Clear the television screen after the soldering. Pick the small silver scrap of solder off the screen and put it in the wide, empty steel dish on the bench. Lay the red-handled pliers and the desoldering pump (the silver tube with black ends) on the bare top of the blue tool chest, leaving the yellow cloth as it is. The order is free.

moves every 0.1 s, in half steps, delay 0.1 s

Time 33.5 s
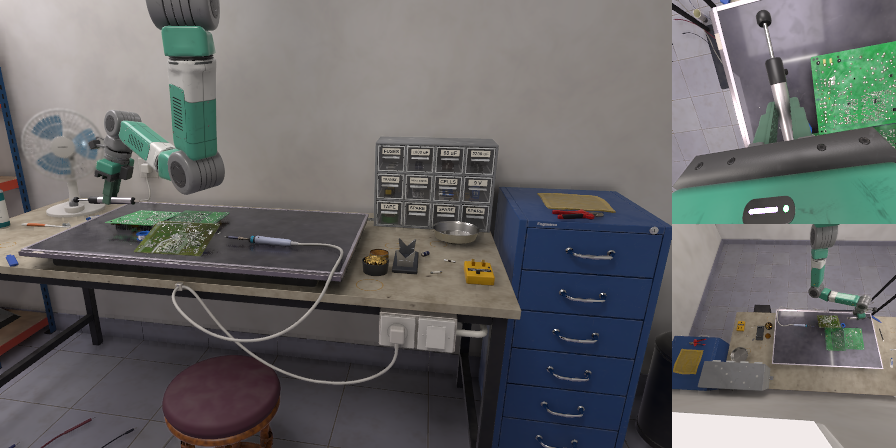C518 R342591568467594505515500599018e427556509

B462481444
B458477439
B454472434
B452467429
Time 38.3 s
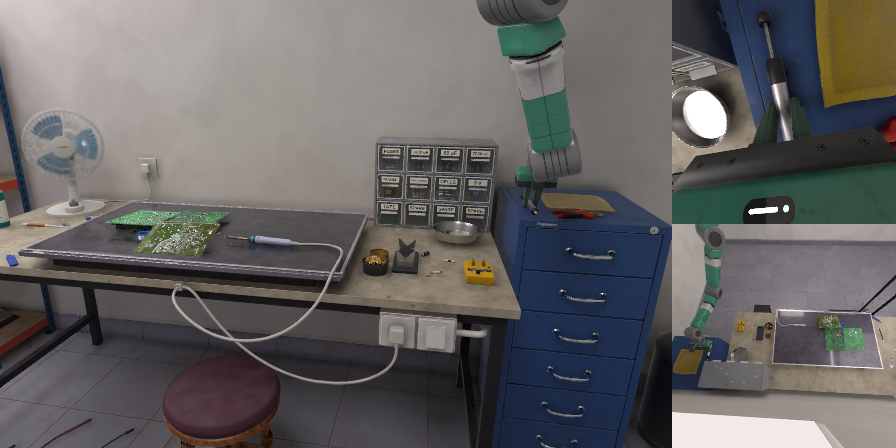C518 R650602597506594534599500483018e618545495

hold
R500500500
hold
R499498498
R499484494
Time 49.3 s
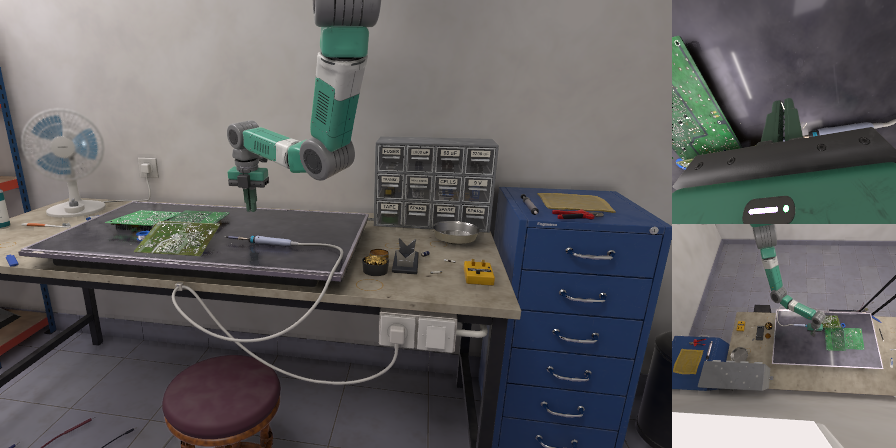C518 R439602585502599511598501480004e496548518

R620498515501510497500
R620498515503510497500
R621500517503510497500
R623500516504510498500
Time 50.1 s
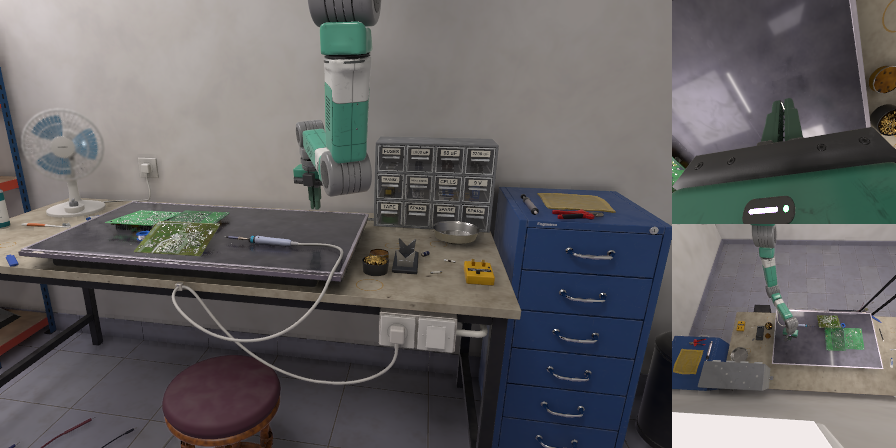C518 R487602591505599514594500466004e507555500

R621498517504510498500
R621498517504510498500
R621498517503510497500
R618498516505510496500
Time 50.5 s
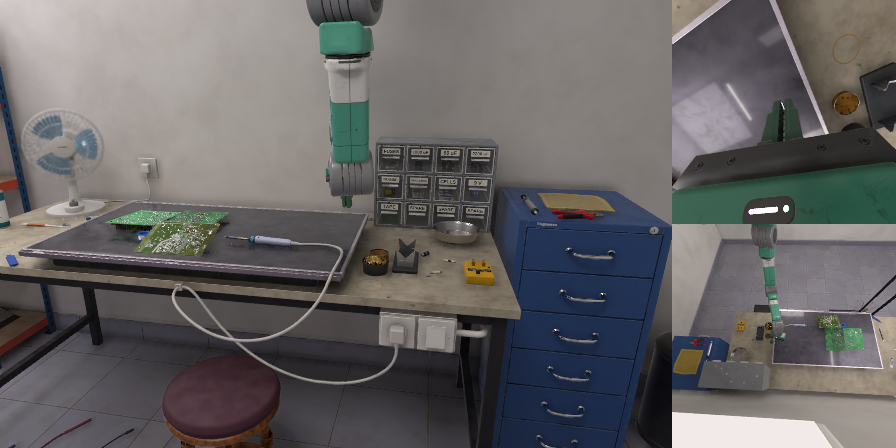C518 R515601594507598516591500459004e511555499

R619498517505510496500
R621498517505510498500e533494516
R621498517505510498500
R623496516505512498500
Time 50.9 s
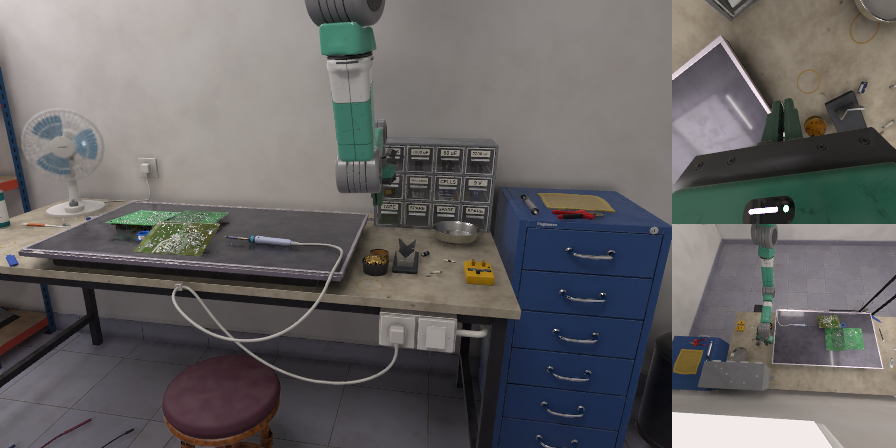C518 R539601597510598519588500453004e517554502

R619496517505512498500
R621496517505510496500
R620498515505510496500
R620498515505510496500
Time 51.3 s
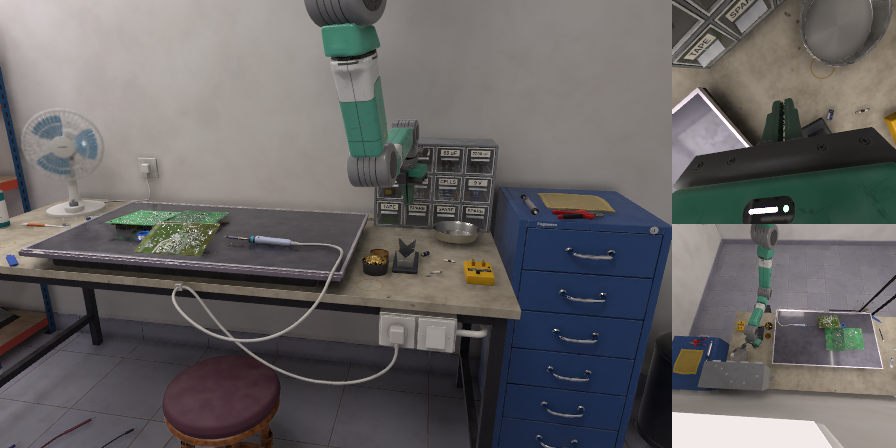C518 R563601600513597521585500447004e524551507

R621498517505510496500
R618502516505510496500
R612510516505512496500
R595532513505512496500
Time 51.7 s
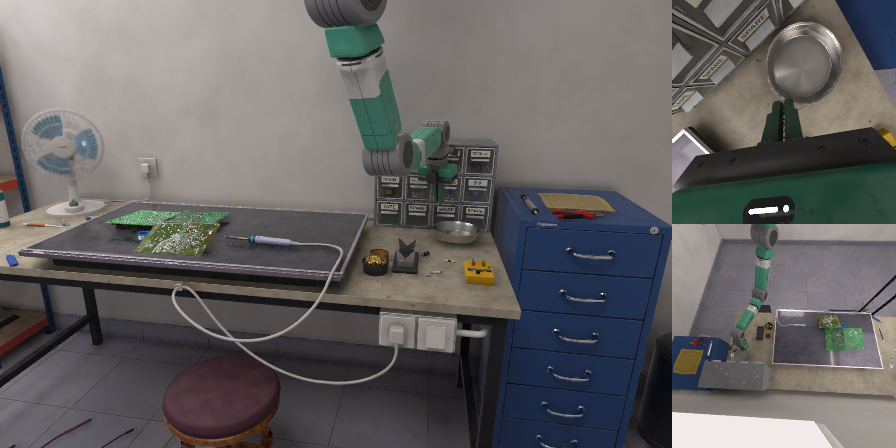C518 R587601603517596523580500440004e534546514

R569558509505510496500
R538588503505508496500
R514602502
R501594502502502499500
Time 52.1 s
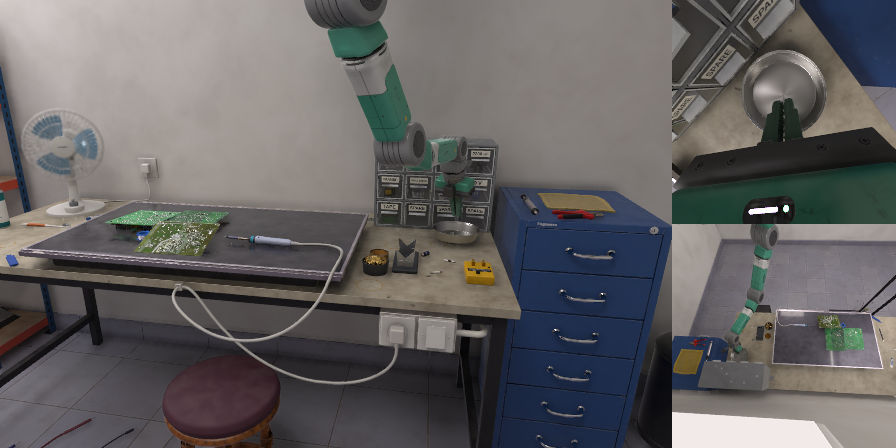C518 R597617604520595524577500436004e539541519

R498572501
R498548501
R497530499
R498514501
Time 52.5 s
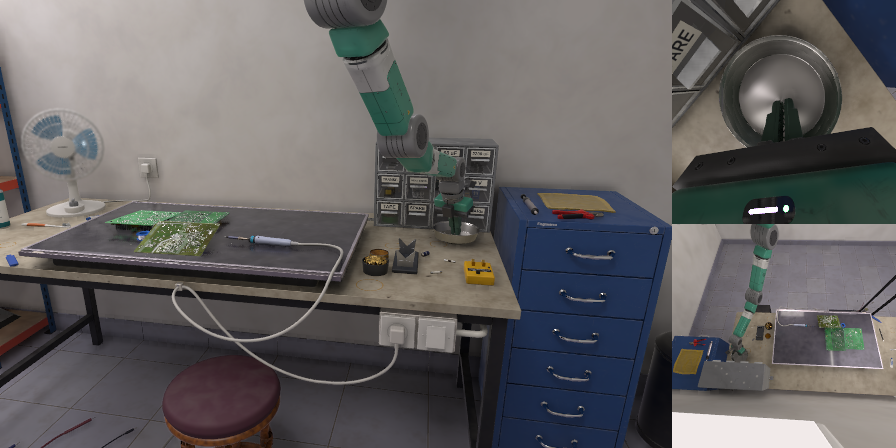C518 R597628604520595525577500436004e541538523

hold
hold
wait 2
R500500500500500500536
hold
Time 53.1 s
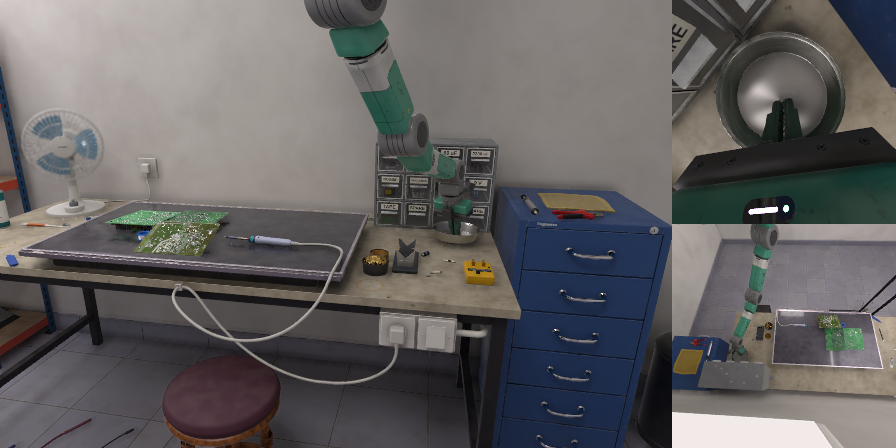C518 R597628604520595524577500436004e541538524

hold
hold
hold
hold
R499494498
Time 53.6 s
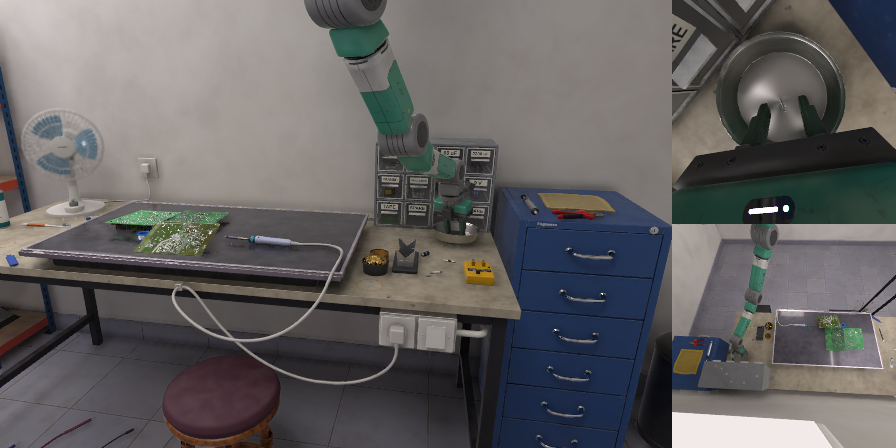C518 R597628604520595524577500436040e541538524

R496482495
R491462489e488526464
R486442482e484534453
R483426477
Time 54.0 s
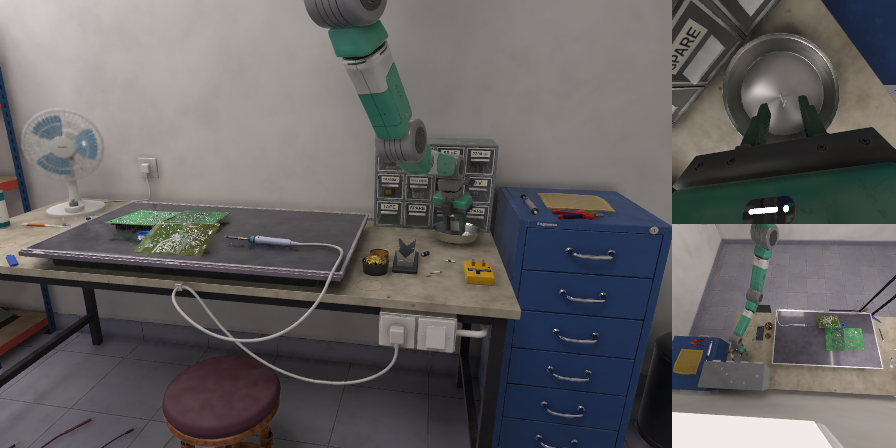C518 R595621602521595524577500436040e539542517

R476418471
R474418466
R475426463
R479442468
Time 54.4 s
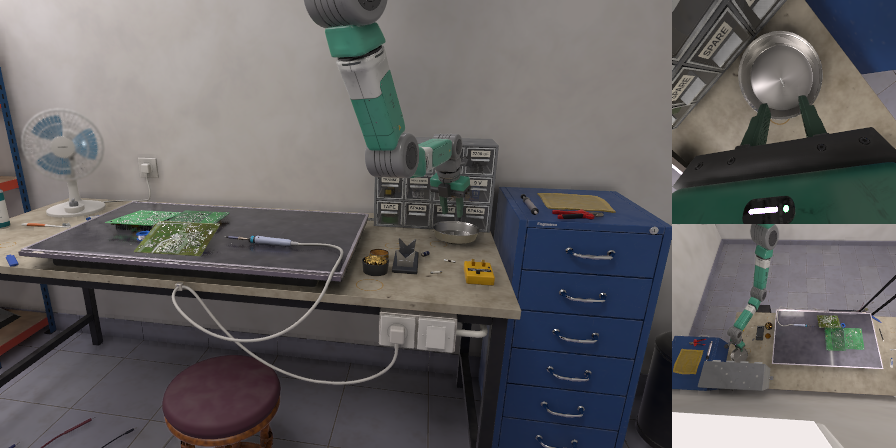C518 R591607597521595525577500436040e533547510

R482462475
R489478485
hold
hold
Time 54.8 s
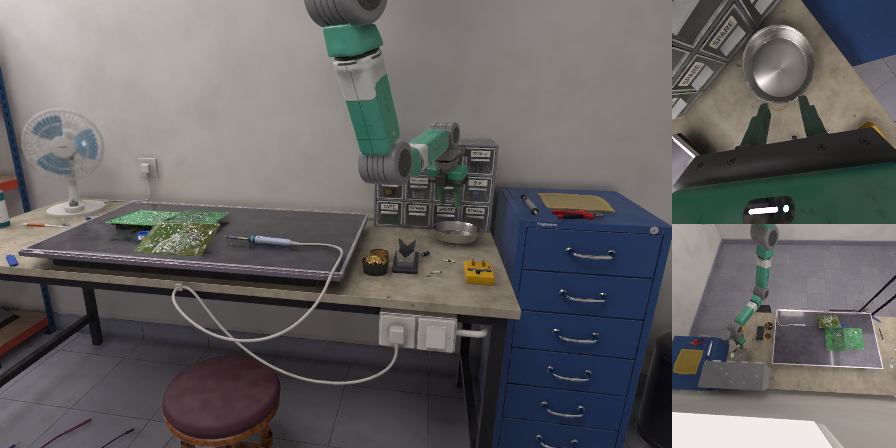C518 R588599592520595525577500436040e529550505

hold
hold
hold
hold
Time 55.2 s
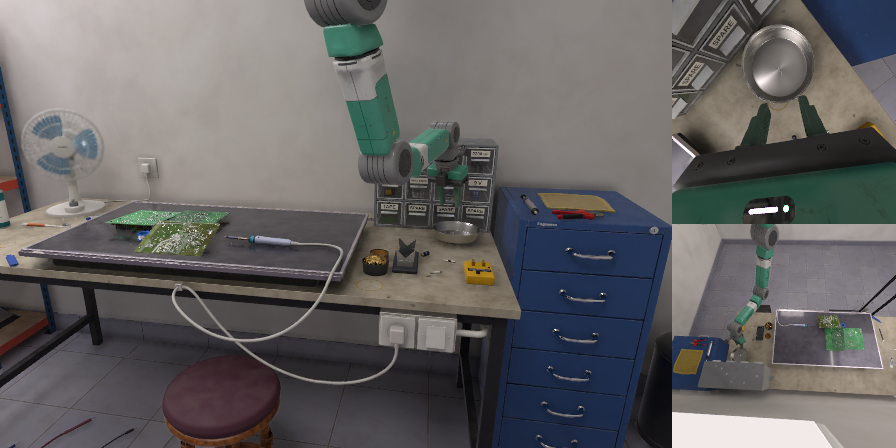C518 R588599592520595524577500436040e529550505

hold
hold
hold
hold
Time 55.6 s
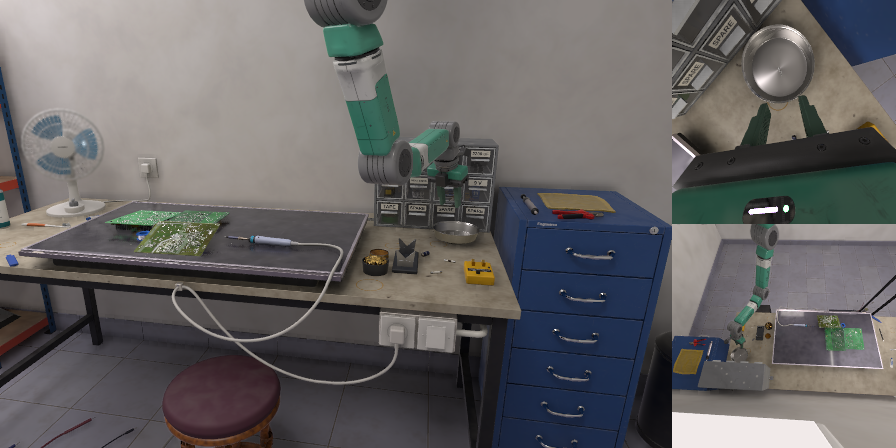C518 R588600592520595524577500436040e529550505

done
